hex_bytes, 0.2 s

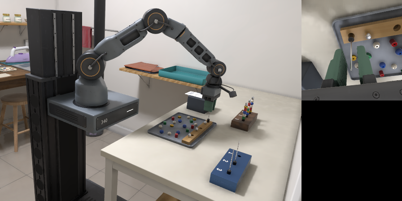R 305 388 1113, 0 100 0, -55 0 -84, 20. Base. Camera 477, 3 32 95, 100 -8 0

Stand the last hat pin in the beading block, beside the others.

800800800800800800FEE800800800
